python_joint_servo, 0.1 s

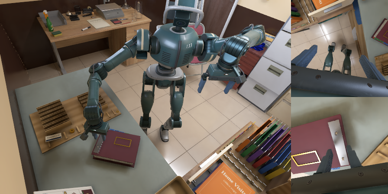R joints 64 51 -57 65 -107 92 21, 545 -429 97, 3 4 -100, -22 -97 -4, 36. L joints 132 15 -112 68 -49 98 -133, 492 87 420, 0 0 -100, 0 -100 0, 110. Torso joints 399. Base. Camera 986 -265 889, -68 8 -73, 4 100 8
right.servo_j([1.115, 0.899, -0.998, 1.131, -1.875, 1.600, 0.369])
right.gripper.move(0.036)
left.servo_j([2.311, 0.265, -1.961, 1.180, -0.859, 1.711, -2.319])
left.gripper.move(0.110)
torso.move(0.399)
base.move(0.000, 0.000, 0.000)

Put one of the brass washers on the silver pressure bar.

right.servo_j([0.952, 1.087, -0.874, 1.346, -1.689, 1.451, 0.443])
right.gripper.move(0.029)
left.servo_j([2.312, 0.265, -1.961, 1.181, -0.859, 1.711, -2.318])
